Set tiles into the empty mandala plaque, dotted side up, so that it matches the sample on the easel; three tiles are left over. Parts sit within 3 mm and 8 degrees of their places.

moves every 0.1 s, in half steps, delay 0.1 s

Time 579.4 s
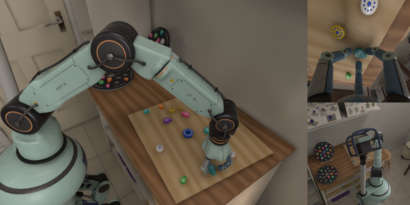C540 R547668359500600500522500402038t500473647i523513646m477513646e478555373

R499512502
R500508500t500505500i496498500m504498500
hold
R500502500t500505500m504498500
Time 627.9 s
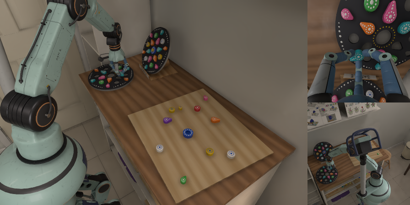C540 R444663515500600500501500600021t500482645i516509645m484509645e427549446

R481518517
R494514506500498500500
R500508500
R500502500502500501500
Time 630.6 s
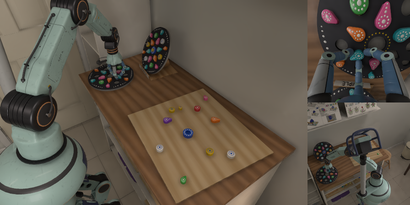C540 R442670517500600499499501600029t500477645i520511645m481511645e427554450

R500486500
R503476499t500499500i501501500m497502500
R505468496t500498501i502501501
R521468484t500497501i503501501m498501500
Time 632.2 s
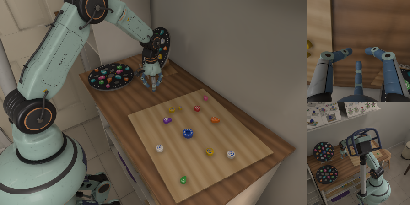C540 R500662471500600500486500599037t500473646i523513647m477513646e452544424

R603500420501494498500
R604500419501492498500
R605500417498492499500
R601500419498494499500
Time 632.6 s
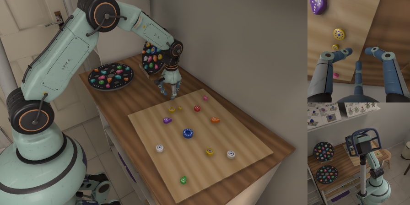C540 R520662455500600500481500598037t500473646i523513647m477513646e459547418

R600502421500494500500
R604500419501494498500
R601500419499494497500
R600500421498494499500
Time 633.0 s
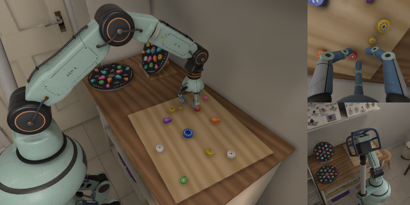C540 R545662435500600500476500597037t500473646i523513647m477513646e473558408

R594502427500494500500
R578506439501494498500
R554514457499496497500
R530516476
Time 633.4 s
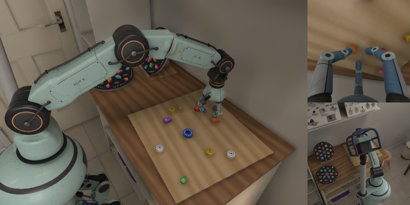C540 R561663423499600500472499596037t500473646i523513647m477513646e481568403

R513516489
R504512498
hold
hold
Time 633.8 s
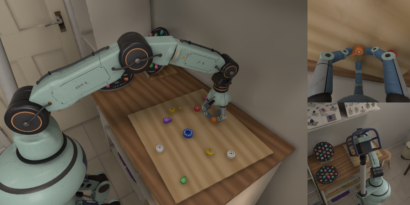C540 R564666420500600500472500596037t500473646i523513647m477513646e484573401

hold
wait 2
R500508500500498500500
R498516499
R498520499
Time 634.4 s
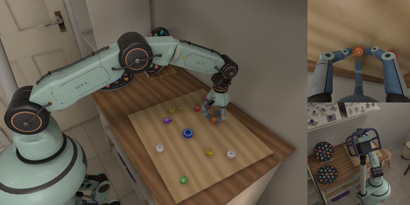C540 R564667420500600500471500596037t500473646i523513647m477513646e484574401

R500516500
R500510500
R500506500t500504501i495497500m504498501
R500504500
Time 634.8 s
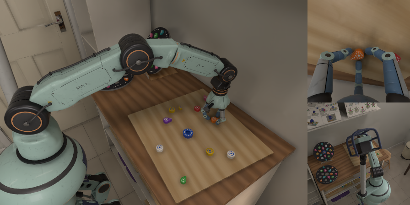C540 R563670420500600500471500596036t500474647i523513647m477513646e484575402

R500504500t500505500i495497500m504498500
R500502500t500505500i496498500m505497500
Rt500509496i490494495m511494495
Rt500503500i498499500m503498500
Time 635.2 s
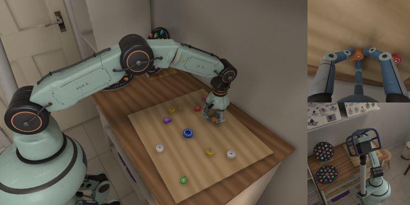C540 R563670420500600500471500596024t500480647i517510647m482510647e484575402

Rt500507496i490494495m509495495
Rt500514494i483490491m517491491
Rt500517491i479488487m521488487
Rt500516492m520489488
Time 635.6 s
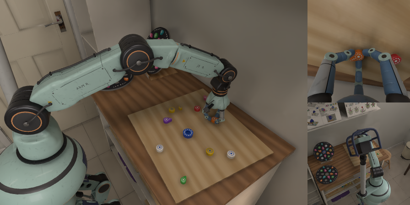C540 R563670420500600500471500596021t500481646i516509646m483510646e484575402

Ri480489488
R500498500i480488488m520488488
R500496500t500517492i479488487m521487487
R500496500
R500494500
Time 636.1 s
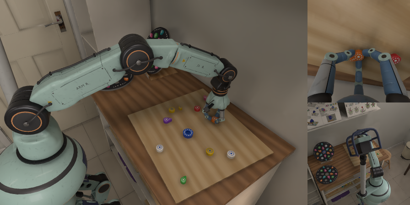C540 R563670420500600500471500596021t500481646i516509646m483510646e484575402

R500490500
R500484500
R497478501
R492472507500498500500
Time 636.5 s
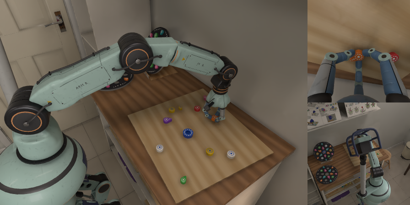C540 R563667420500600500471500596021t500482646i516509646m483510646e484573401

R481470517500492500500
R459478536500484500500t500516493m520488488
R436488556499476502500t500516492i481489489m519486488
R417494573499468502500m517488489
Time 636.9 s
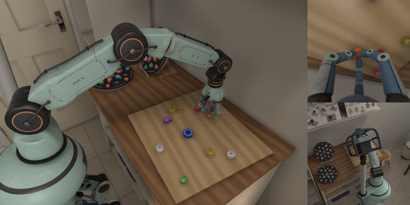C540 R555662428500600500460500592000t500491642i505502640m493503640e478564405

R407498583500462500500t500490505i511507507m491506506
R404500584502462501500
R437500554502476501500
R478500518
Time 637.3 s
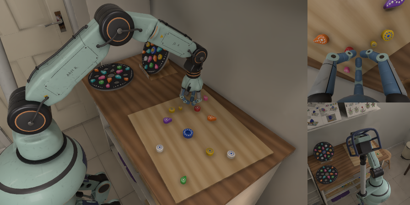C540 R537662444501600500439500579017t500482647i514508646m486508646e469554412

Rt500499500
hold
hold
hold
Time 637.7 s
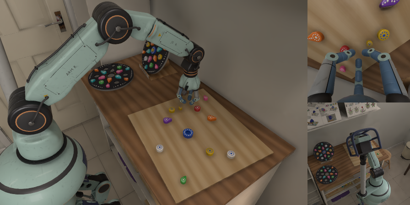C540 R537662444500600500439500579020t500481647i515509647m485509646e469554412

R500500500
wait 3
R501500498t500499500i501501500m498501500
R506500494500502500500t500492500i508505500m492505500
R517500487500508500500t500492500
R539500467500518500500
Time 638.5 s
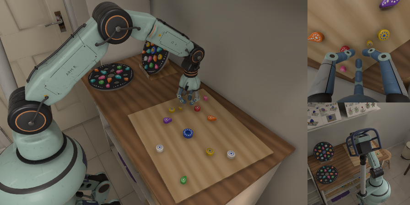C540 R538662443500600500440500580028t500477647i519511646m481511646e470555411

R562500448500528500500
R577502433500534500500t500499500
R582502429500536500500
R566506441500530500500
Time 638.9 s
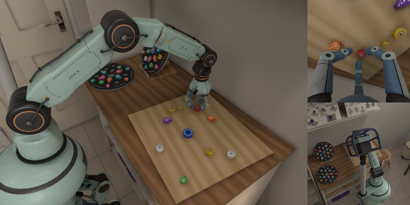C540 R551662431500600500459500591038t500473647i523513647m477513646e478563405

R547510458498522499500
R524512479498512499500
R508510493
R503506499
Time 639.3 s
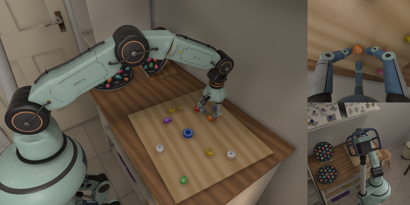C540 R560664424500600500471500596038t500473647i523513647m477513646e481569403

hold
hold
hold
hold
R500510500
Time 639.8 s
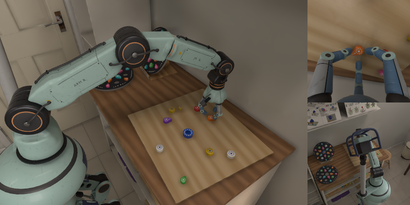C540 R560664423500600500472500596038t500473647i523513647m477513646e482570403

R500522500
R500526500
R500522500
R500514500
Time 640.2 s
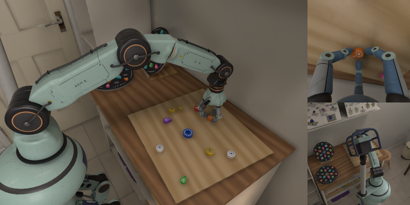C540 R560669423500600500472500596038t500473647i523513647m477513646e483572403

R500508500t500505500i496498500m504498500
R500506500
Rt500505500i496498500
R500502500t500505500i496497500m504498500
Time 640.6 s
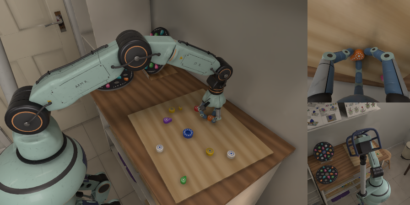C540 R560670423500600500472500596030t500478647i520512647m480512646e483573403

Ri496498500m504498500
Rt500504498i495497498m504497498
Rt500511495i485491492m514492493
Rt500517491i478487486m521488487
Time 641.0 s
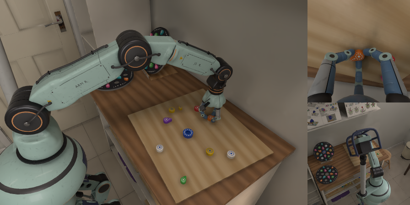C540 R560671423500600500472500596023t500481646i517510646m483510646e483573403

Rt500516492i480488488m519489489
Ri481489489
Rm519489489
R500498500t500516492i480488488m520489488
R500496500
R500496500
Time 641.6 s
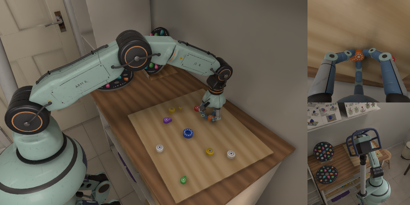C540 R560670423500600500472500596022t500482646i516510646m483510645e483572403

R500494500
R500490500
R500484500
R497478501
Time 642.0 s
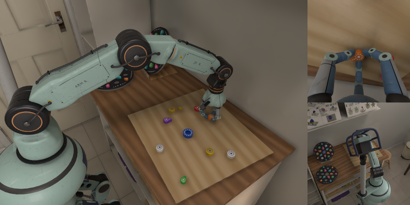C540 R560669423500600500472500596022t500482646i517510646m484510645e482571403

R493472505500496500500
R482470515500492500500
R461478536500486500500
R439486555500476500500
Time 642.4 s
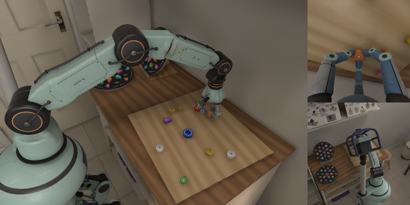C540 R558664425500600500469500595022t500482646i517509646m484510645e480567404

R418494571500468500500
R406498580499464502500
R403500585499460502500t500517491i478487487m521487487
R402500587502460501500t500520489i476486484m524485484
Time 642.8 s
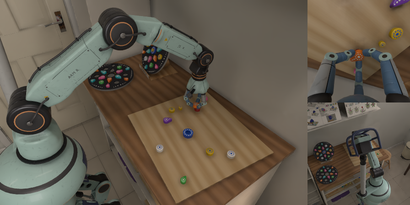C540 R539662441500600500446501584022t500482646i517509646m484510645e469554412

R401500586502460501500t500522488i473484482m526484482
R402498584499462502500t500523487i472483480m528483480
R400498588499460502500
R404500584502460501500
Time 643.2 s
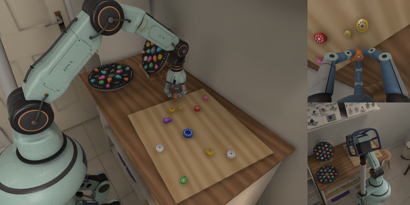C540 R520662458501600500425501567021t500482645i516509645m484509645e461549419

R403500585502460501500
R402500587502462501500
R403500585499462502500i473484481m527484481
R402500587499460502500
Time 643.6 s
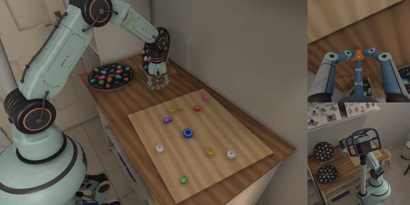C540 R499662477501600500409501542021t500482645i516509645m484509645e451546427

R402500587502460501500
R403500585502460501500
R403500585502462501500
R403500585502462501500
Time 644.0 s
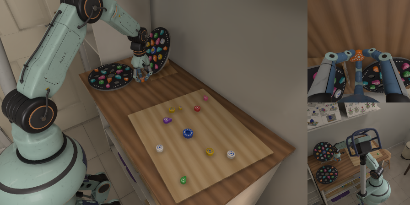C540 R478662496501600500401501512021t500482645i516509645m484509645e442547436

R402500584500460500500
R403500585500462500500
R403500585502462501500
R403500585501460503500
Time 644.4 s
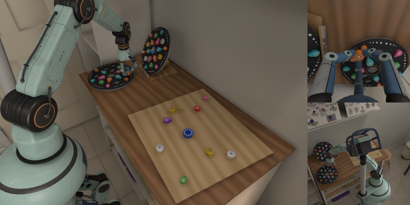C540 R456662515501600500401501483021t500482645i516509645m484509645e432551446

R408500581501462503500
R416502574502466501500
R437508554502476501500
R460514535502484501500
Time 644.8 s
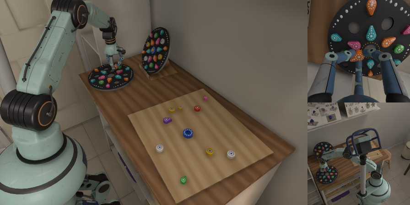C540 R435662534500600500411500454021t500482645i516509645m484509645e421562457

R480516519
R494514506
R500508500
hold
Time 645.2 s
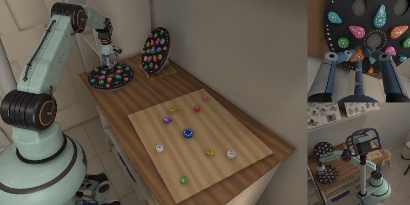C540 R431665537500600500413500450021t500482645i516509645m484509645e420564459

hold
R500500500
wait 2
R501506498499498497500
R501514498
R499516497501500498500
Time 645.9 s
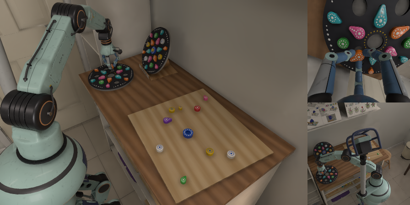C540 R431666537500600500414501450021t500482645i516509645m484509645e419564459

R501514498
R500512500
R500510500
R500506500
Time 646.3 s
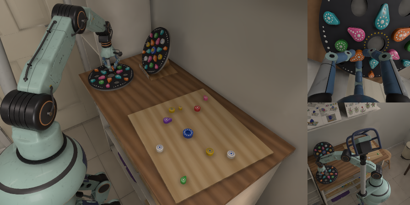C540 R431669536501600501414501450021t500482645i516509645m484509645e419566460

R500506500
hold
hold
hold
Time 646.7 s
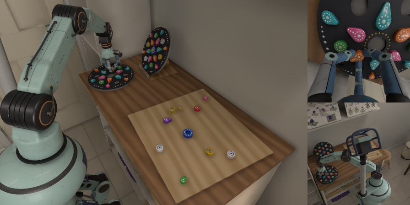C540 R431670537501600501414501450021t500482645i516509645m483509645e420566460

Rt500512494i486491492m515491492
Rt500501500i499500500m501500500
Rt500498500i502501500m498501500
Rt500496500i503502500m497502500
Ri503502500m497502500
hold
Rt500498500i503502500
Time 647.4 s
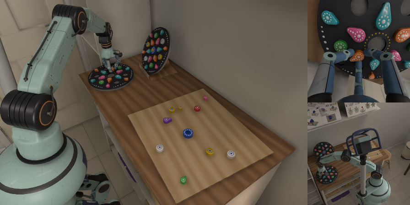C540 R431670536501600501414501450027t500478645i518511645m481511645e420566460

Rt500498500m498502501
R500496500i503501501m497502501
R500486500i502501501
R501474498t500497501i503501501m497502501
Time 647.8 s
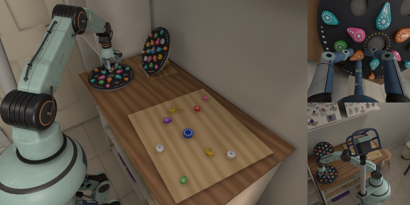C540 R431670536501600501414501450031t500476645i521512645m480512646e420566460

R506466494500502500500t500497501i502501501
R518466480500506500500t500497501
R537476459500512500500i501501500m499501500
R559486437500520500500i501501500
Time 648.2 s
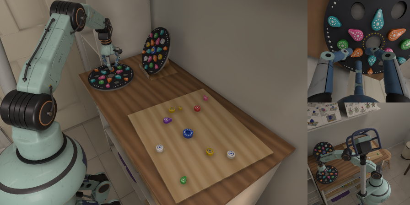C540 R433663533501600501412502453037t500473646i523513647m477513646e422559455

R575494416500526500500t500499500
R584498405500530500500m499500500
R589500401499530502500
R589500399497530501500
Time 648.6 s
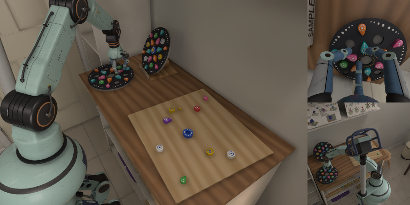C540 R448662518501600501405502468039t500472647i524514646m476514646e428550447

R589500401498532499500
R588500402498532499500
R588500402499530502500
R589500401499530502500
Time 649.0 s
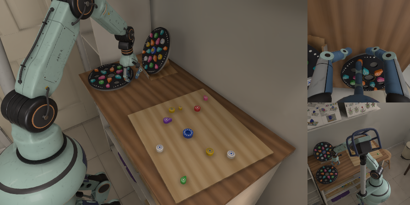C540 R470662493501600501400501494040t500472647i524514646m476514646e439542433

R589500401498530499500
R589500401498532499500
R589500401498532499500
R590498402498530499500
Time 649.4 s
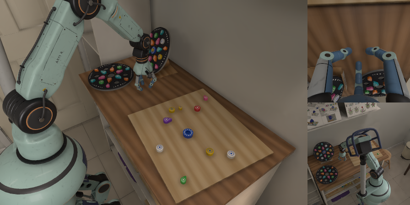C540 R489662472500600501402500518040t500472647i524514646m476514646e447539422

R589500399498530499500
R586500402498530499500
R581502410498528499500
R568506426498524499500
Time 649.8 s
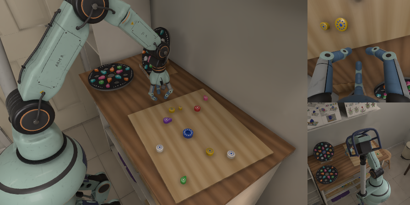C540 R508662450500600501408500539040t500472647i524514646m476514646e455540413

R548512447500518500500
R528516470500510500500
R511518488
R502512497
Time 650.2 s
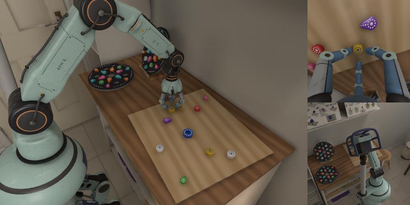C540 R517664440500600501413499549040t500472647i524514646m476514646e459542410

R500506500498500499500
hold
R500500500
hold
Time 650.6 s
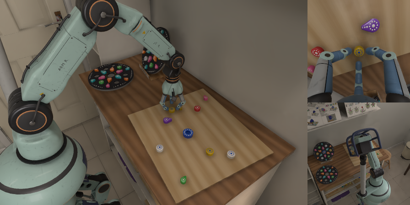C540 R517666440500600500413500549040t500472647i524514646m476514646e460543411

hold
R500508500
R500516500
R500520500
R500518500
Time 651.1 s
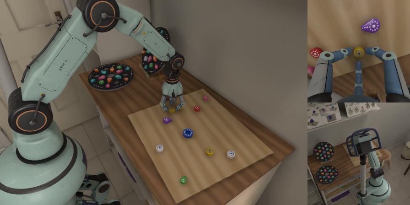C540 R517667440500600500413500549040t500472647i524514646m476514646e461544411

R500512500
R500506500t500505500i496498500m504498500
R500504500
Rt500505500i496498500m504498500
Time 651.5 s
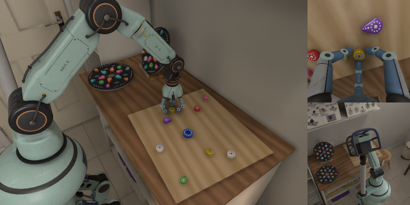C540 R517670440500600500413500549038t500473647i524514646m476514646e462546412

R500502500t500505500i496498500m504498500
Ri496498500m504498500
Rt500508497i490494496m510494496
Rt500518491i477487487m523487487
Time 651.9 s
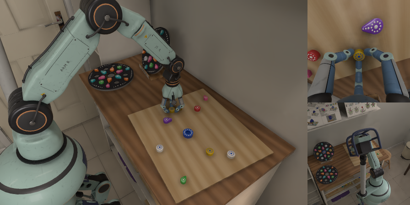C540 R517670440500600500413500549026t500480647i519511647m481511647e462546412

Rt500524485i470482478m530483478
Rt500521488i474484482m526485482
Rt500518490i476486484m524486484
Rt500519490i474485483m525486484
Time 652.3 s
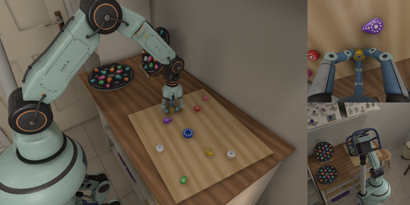C540 R517670440500600500413500549023t500481645i517510646m483510645e462546412

R500498500t500521489i473484481m527485482
R500496500m527485481
R500494500
R500494500
R500490500
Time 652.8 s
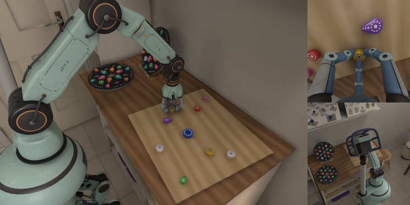C540 R517669440500600500413500549023t500481645i517510646m483510645e462545412

R500486500
R499480502
R494474506500502500500
R485470514
